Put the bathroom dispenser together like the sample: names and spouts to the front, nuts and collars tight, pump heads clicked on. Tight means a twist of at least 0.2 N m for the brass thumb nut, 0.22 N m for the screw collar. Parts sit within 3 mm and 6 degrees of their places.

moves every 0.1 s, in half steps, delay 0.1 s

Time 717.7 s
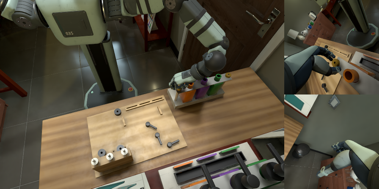C558 R345570322500600500477500403081t513490603i518589604m503590605r489590602e329537406 L540645352501600498600499493033t513484605i520438605m505438605r491466553e530568393

L497498503500480500500i500499500r500500502
L497500503499436502500i500499500
L497498501499400502500r500500501e474436522
L497498501500386500500
L497498501500386500500
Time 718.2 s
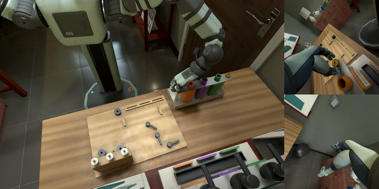C558 R345570322500600500477500403081t513490603i518589604m503590605r489590602e329537406 L540645352500600499591500542035t513484605i520437605m505437605r491466555e527561395

L497498501500386500500
L500498500500384500500
L499498502501386498500
L497498501501386498500
L497498501501386498500
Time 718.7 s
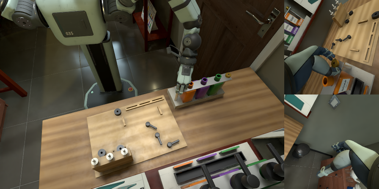C558 R345570323500600500477500403081t513490603i518589604m503590605r489590602e329537406 L540645352500600501499499600035t513484605i520437605m505437605r491466555e511542399

L497498501499388497500t500496500i500503500m500503500
L499500502499394497500t500494500i500505500m500506500e401488451
L500500500498398499500i500505500m500505500
L500498500500400500500t500495500i500505500m500505500
L500498500500404500500t500495500i500505500m500505500
